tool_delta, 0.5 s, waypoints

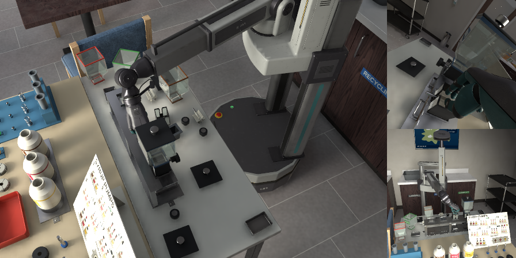R -186 1120 819, 6 100 3, 31 1 -95, 6, tips 15 38 121, 24 58 122, 6 59 122, -8 29 68, -17 30 61. Base. Camera 1322, -1 80 60, 100 1 0

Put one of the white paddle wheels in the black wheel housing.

R503496472500500500502t500499500i500501500m500500500r499502506l500501505
